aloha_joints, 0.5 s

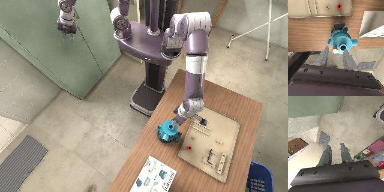R joints 42 -19 38 111 0 25 -79, 327 -429 420, 31 -29 -91, -54 73 -42, 30. L joints 33 31 13 91 6 44 -140, 433 412 308, 4 -5 -100, 97 -22 5, 46. Torso joints 815. Base. Camera 684 369 1004, -37 -25 -89, -50 87 -3
[0.574, 0.546, 0.234, 1.593, 0.097, 0.763, -2.435, 0.49, 0.734, -0.330, 0.659, 1.930, -0.009, 0.443, -1.385, 0.32, 0.815, 0.000, 0.000, 0.000]

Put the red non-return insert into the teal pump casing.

[0.679, 0.600, 0.213, 1.520, 0.244, 0.800, -2.013, 0.49, 0.734, -0.330, 0.659, 1.931, -0.010, 0.442, -1.384, 0.32, 0.815, 0.000, 0.000, 0.000]
